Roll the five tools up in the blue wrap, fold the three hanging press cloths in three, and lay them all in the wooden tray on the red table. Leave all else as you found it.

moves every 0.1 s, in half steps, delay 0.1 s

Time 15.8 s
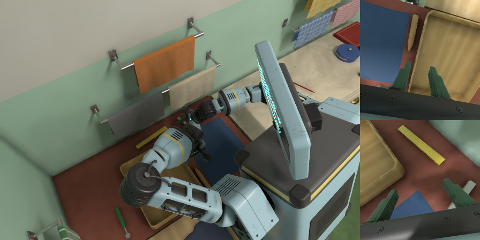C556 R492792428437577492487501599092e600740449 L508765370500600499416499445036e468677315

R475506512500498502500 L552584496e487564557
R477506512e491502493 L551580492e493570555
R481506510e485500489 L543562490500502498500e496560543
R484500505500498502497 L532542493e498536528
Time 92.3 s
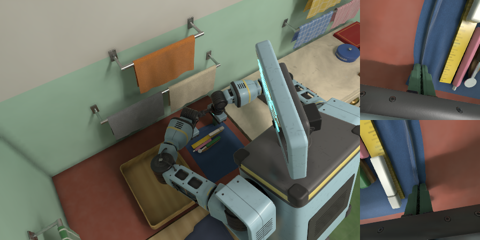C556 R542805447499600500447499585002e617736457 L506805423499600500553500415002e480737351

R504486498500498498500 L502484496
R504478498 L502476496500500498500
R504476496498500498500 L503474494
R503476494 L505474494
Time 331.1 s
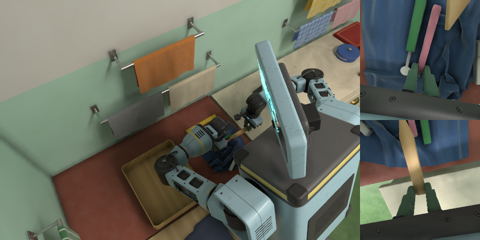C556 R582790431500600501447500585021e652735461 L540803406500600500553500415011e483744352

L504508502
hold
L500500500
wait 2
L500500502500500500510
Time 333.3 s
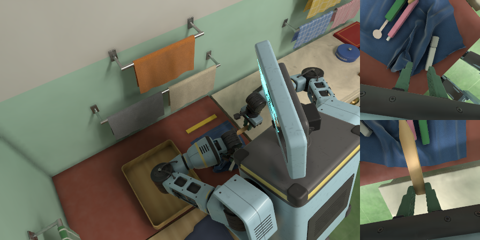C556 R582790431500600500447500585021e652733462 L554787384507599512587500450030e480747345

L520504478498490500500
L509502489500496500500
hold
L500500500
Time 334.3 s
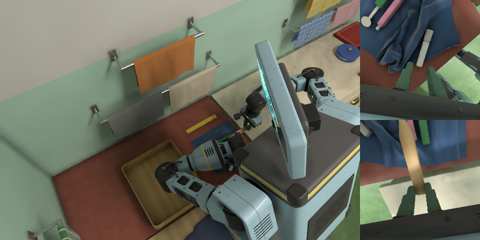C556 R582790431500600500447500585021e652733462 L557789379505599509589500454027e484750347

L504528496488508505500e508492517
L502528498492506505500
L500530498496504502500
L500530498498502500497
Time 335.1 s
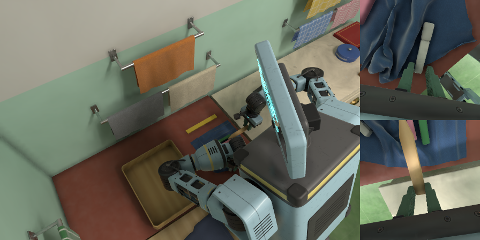C556 R582790431500600500447500585021e652734462 L558803378500600500586500449024e486752349

hold
hold
hold
L498500502500500500490
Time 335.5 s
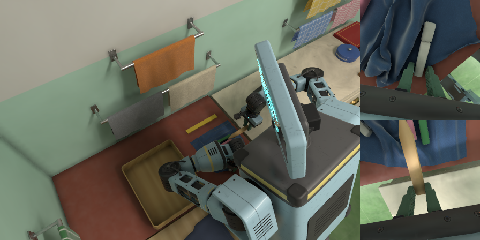C556 R582790431500600500447500585021e652734462 L558804378500600500586500449024e486753349

L496498502500500500490
L498498502500500500490
L500500500500500500492
L500500500
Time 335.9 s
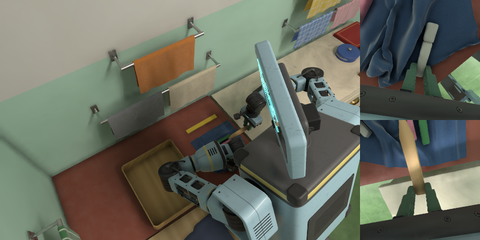C556 R582790431500600500447500585021e652734462 L558804379500600500586500449015e486752348

hold
hold
L498486500
L498470500
L498464502
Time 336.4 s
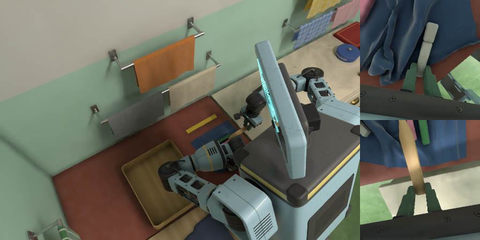C556 R582790431500600500447500585021e652734462 L557801379500600500586500449015e485751349

L497468506500502500500
L490476519500510500500
L481484532500518500500
L474490542500526500500
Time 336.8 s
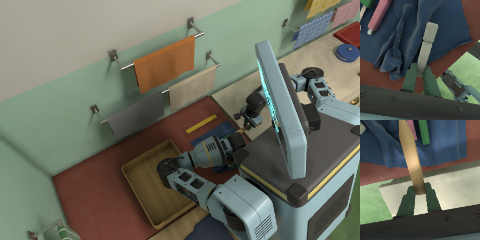C556 R582790431500600500447500585021e652734462 L555795383500600500582500442015e484747351

L470492549500530500500
L470496549500530500500
L472500547502530498500
L474508544502528498500
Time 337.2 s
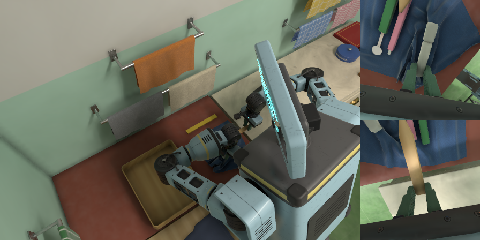C556 R582790431500600500447500585021e652734462 L549795393500600500566500425015e482742352

L475514540500524500500
L482516530500520500500
L488514519502514500500
L493508509
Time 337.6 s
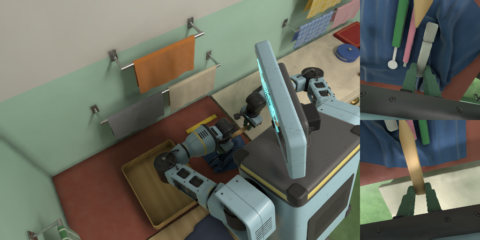C556 R582790431500600500447500585021e652734462 L545797400500600500555500416015e482740353

hold
L500500500
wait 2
L500508500498502500500
L500514500
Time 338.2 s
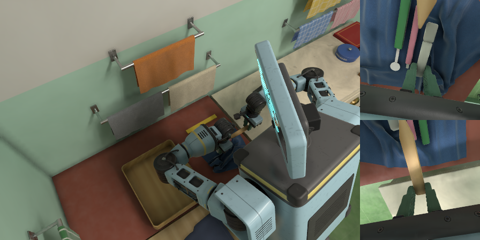C556 R582790431500600500447500585021e652734462 L544798401500600500554500416015e482740353

L502516500
L500516500
L500510500
hold
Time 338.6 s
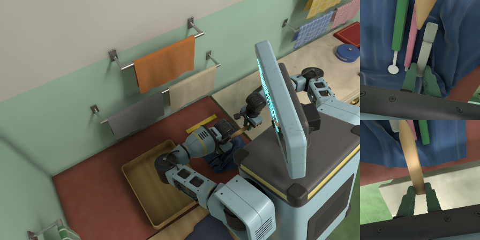C556 R582790431500600500447500585021e652734462 L544802401500600499553500415015e483742353

hold
L500502500
L500504502
L500506502
L500506500
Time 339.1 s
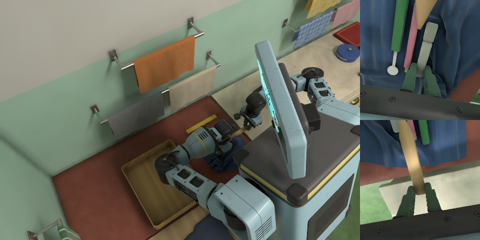C556 R582790431500600500447500585021e652734462 L544802401500600500553500415015e483742353

L500506500
L500506500
L500506500
hold
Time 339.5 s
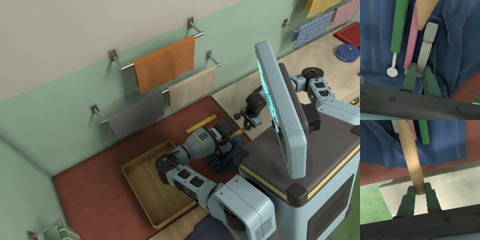C556 R582790431500600500447500585021e652734462 L544803401500600500553500415015e483743353

hold
hold
L500500498500500500510
L500498498502498500506
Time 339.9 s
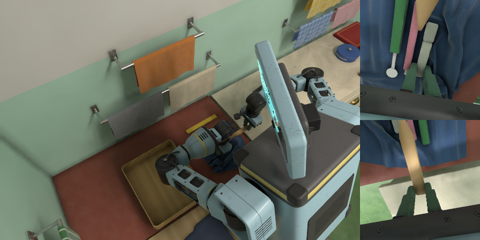C556 R582790431500600500447500585021e652734462 L544804401500600500553500415022e483743353

L500484500
L500470502504500496500
L501472506505500492500
L499482510507500489500
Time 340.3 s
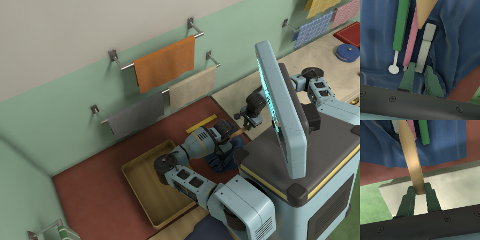C556 R582790431500600500447500585021e652734462 L544799401503600503554500416021e481742351

L498490520509500487500
L497496532511500483500
L498498544512500479500
L500498552514500479500
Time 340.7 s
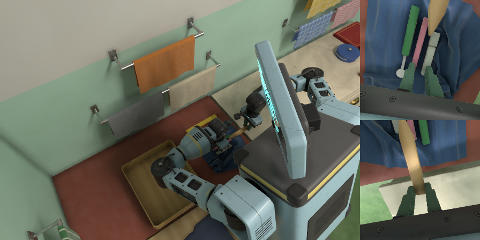C556 R582790431500600500447500585021e652734462 L544798408516598510553500415021e479743348

L499500554512500481500
L499500554511500485500
L500500552507500489500
L500502546505500494500
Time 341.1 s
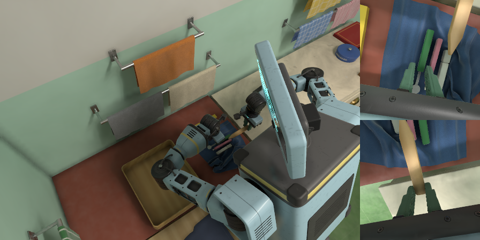C556 R582790431500600500447500585021e652734462 L544798420527595517553500415021e481745349

L501512538
L500524528
L501526516
L501522506
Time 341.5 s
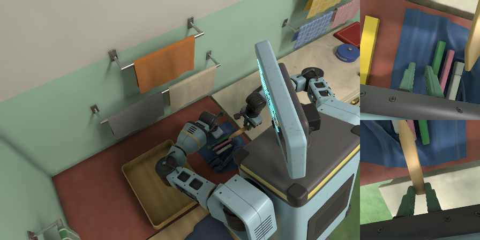C556 R582790431500600500447500585021e652734462 L544802426528594518553500415021e484746352

hold
hold
L500500500
hold
L500500498500500498500
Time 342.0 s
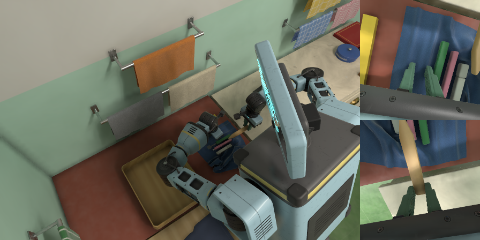C556 R582790431500600500447500585021e652734462 L544803427528594519553501415021e485747352

L502500496
L504500496
L505502494
L505502490
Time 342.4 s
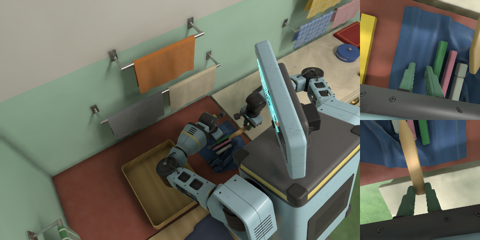C556 R582790431500600500447500585021e652734462 L545803426529594519553500415021e485747351

L505500490
L505500492
L507500491
L507500489
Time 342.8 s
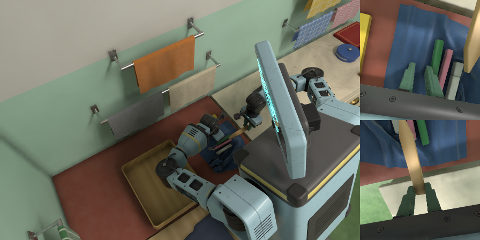C556 R582790431500600500447500585021e652734462 L546803424529594519553500415021e484748350

L505500490
L505500492
L505500492
L505502492
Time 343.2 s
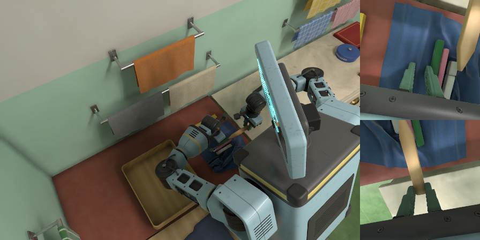C556 R582790431500600500447500585021e652734462 L547803421529594519553500415021e484748349

L503502494
L504500498
hold
hold
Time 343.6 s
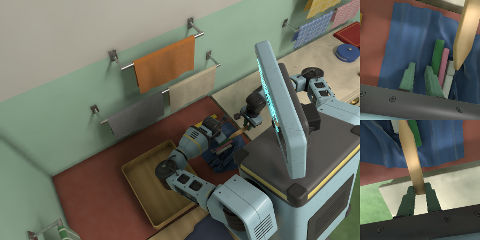C556 R582790431500600500447500585021e652734462 L548803420529594519553500415021e484749349

hold
L496482502498500502503
L490466505496500504509e495472514
L481466512495500506500
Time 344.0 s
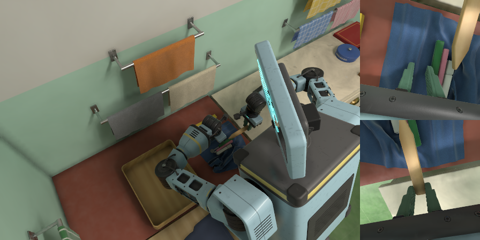C556 R582790431500600500447500585021e652733462 L547800421528595517553500415030e483746351

L471476519491500511504
L460482526491500513500
L451484532491500515505
L443490537489500515500
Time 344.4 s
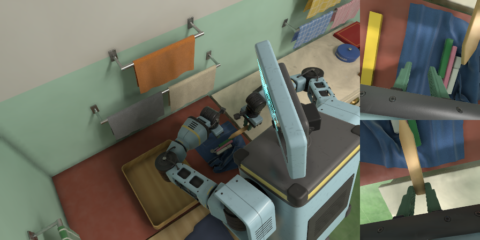C556 R582790431500600500447500585021e652733462 L540796426520597512553500415039e484741355

L439494539489500515503
L439496539491500515500
L443498539491500515500
L443508539491500515500
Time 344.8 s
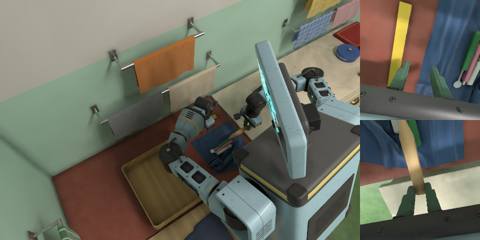C556 R582790431500600500447500585021e652733462 L525794435507600503553499415042e489734363

L443516537493500513500
L458528526497500508500
L477536514498500504500
L491538507
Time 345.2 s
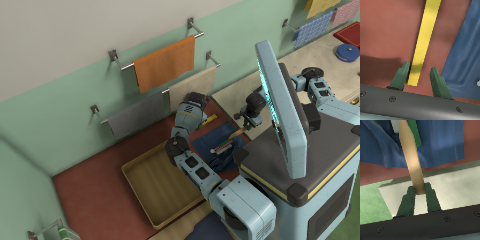C556 R582790431500600500447500585021e652733462 L516800441501600499553499415042e494734368

L498534502
L500520500
L500506500
hold
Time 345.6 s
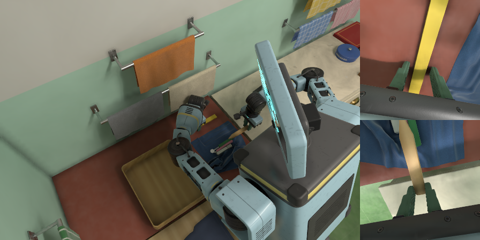C556 R582790431500600500447500585021e652733462 L516805442501600499553499415042e496736368

hold
L500500500500500500474
hold
hold
hold
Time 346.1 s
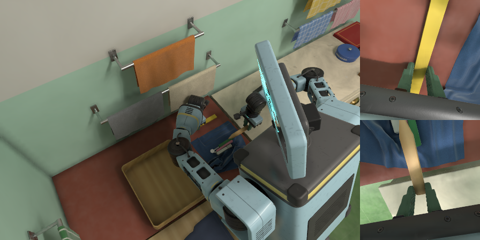C556 R582790431500600500447500585021e652733462 L516805442501600499553499415023e496736368

hold
hold
L500500500500500500490
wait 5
L504486496
L507472489502500502500
L512468481
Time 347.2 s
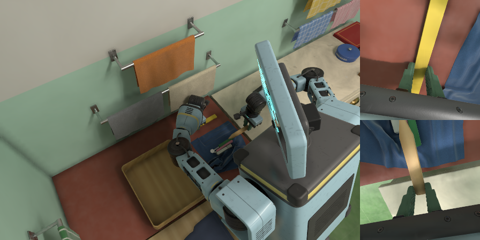C556 R582790431500600500447500585021e652733462 L516803441500600500553500415023e494735367

L520474470
L527482464
L533488459
L536492455
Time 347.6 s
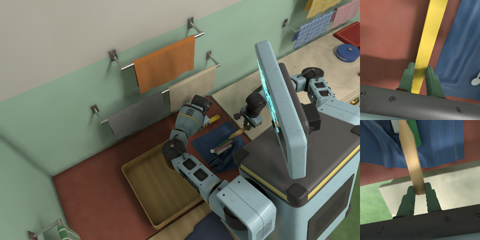C556 R582790431500600500447500585021e652733462 L521797434500600501553501415023e488734363

L540494452
L540496452
L542496452
L540498450498500500500
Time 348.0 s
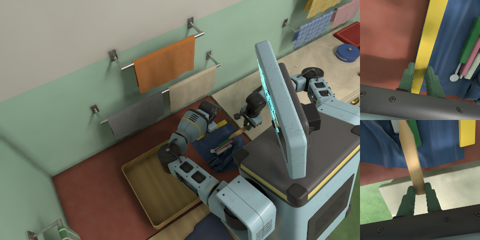C556 R582790431500600500447500585021e652733462 L529796425500600501553501415023e486735360

L540500450
L540502450
L540502448
L534502455
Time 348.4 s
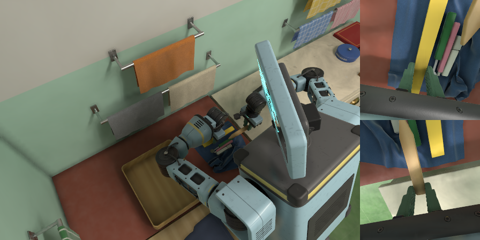C556 R582790431500600500447500585021e652733462 L538796414500600501553501415023e484736357

L527504464
L518512476
L509518489
L504514496
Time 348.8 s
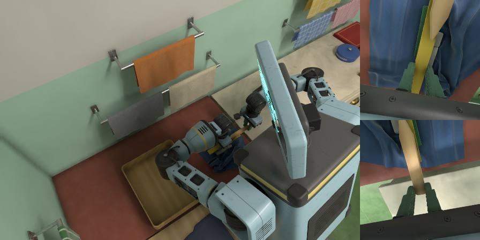C556 R582790431500600500447500585021e652733462 L544797406500600500553500415023e484739356

hold
hold
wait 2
L500504502
L500506502
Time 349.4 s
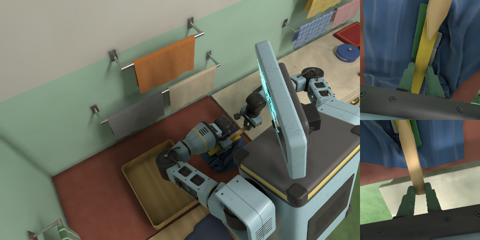C556 R582790431500600500447500585021e652733462 L544799405500600500553500415023e484740356

L500506500
L500504500
L500506500
hold
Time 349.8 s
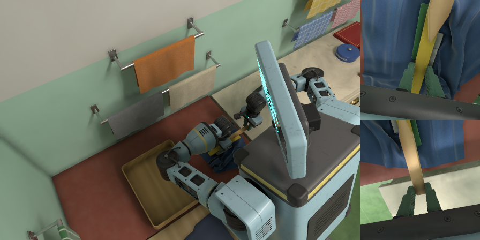C556 R582790431500600500447500585021e652733462 L544801405500600500553500415023e484740356

L500500500
hold
hold
hold
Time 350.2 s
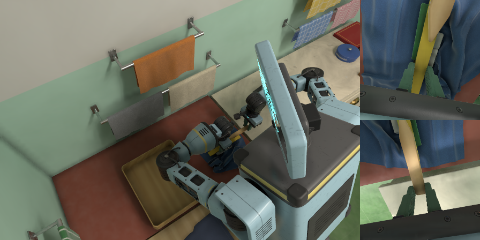C556 R582790431500600500447500585021e652733462 L544801405500600500553500415023e484740355

hold
hold
L500500500500500502510
L500500498500500502504
L500498498500500500505
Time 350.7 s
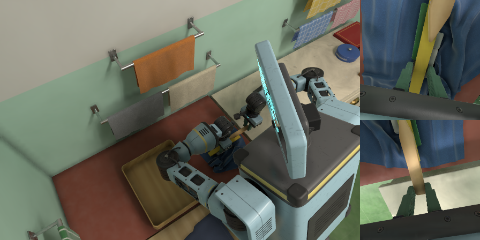C556 R582790431500600500447500585021e652733462 L544801405500600500553501415033e484740356

L498488500
R498500500 L498474498500502500509
R496500498 L497462494
R494500495 L497456490500500500500
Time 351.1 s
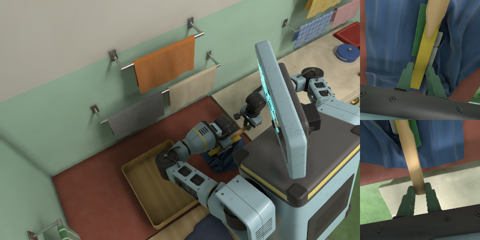C556 R581790431500600500447500585021e651734462 L544796405500600500553501415036e483738356

R489500491 L490460483
R483502485 L486466473502500496500
R474504480 L481470462503500494500
R470506475 L478472456505500494500
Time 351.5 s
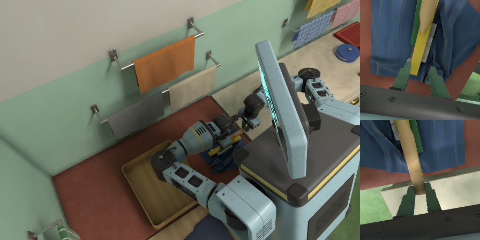C556 R578790428500600500447500585021e646735462 L541788399502600502553501415036e478734350

R466506473 L478478452505500492500
R466506473 L480482450505500492500
R468508473 L484488449505500492500
R470510475 L490494451505500490500
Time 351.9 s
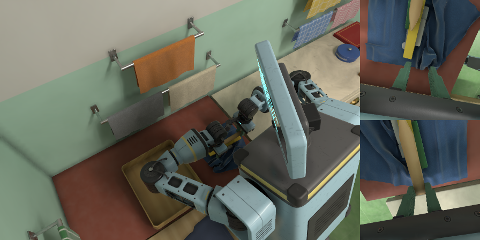C556 R571791423500600500447500585021e638738461 L537783389508600506553501415036e471733341

R472516478 L496498452507500487500
R474522480 L500498454507500487497
R481520484 L505500461507500489497
R487516491 L506500473505500492500
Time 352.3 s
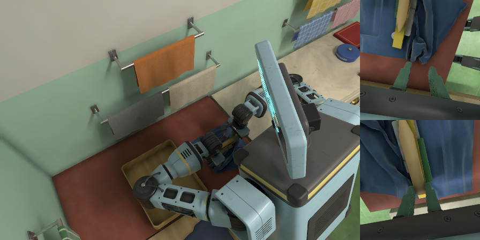C556 R564796418500600500447500585021e629742458 L536783378517598512553501415033e465735324

L503500486
R500502498 L502500496500500498500
R500500500 L500500500
hold
hold
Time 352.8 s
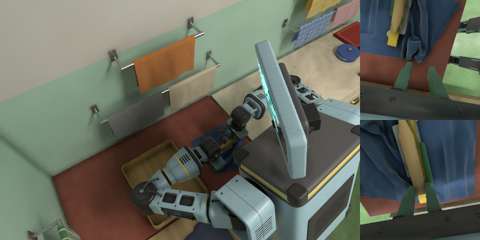C556 R564797417500600500447500585021e628743458 L537783376520597513553500415033e465735321

hold
R500502500
R500504500498500500500
R500504498
R500504498
hold
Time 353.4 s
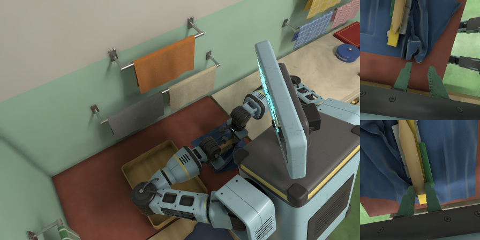C556 R564798417500600500447500585021e629743458 L537783376520597513553500415033e465735321

hold
hold
R500502500
R500504502
R500504502
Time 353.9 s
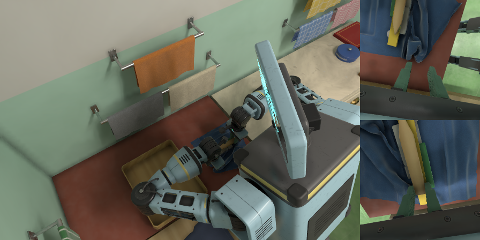C556 R564798417500600499447500585021e629743458 L537783376520597513553500415033e465735321

R502506500502500500500
R502506500
R500498500500500500500
hold
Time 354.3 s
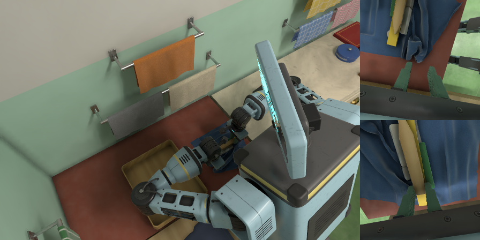C556 R564799417500600500447500585021e629743458 L537783376520597513553500415033e465735321

hold
hold
hold
hold
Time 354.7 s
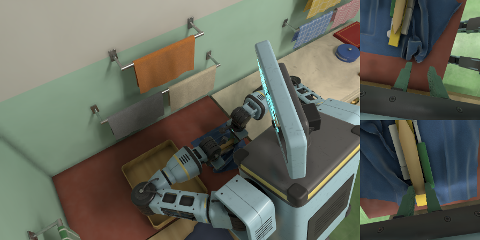C556 R564799417500600500447500585021e629743458 L537783376520597513553500415033e465735321

hold
hold
hold
hold
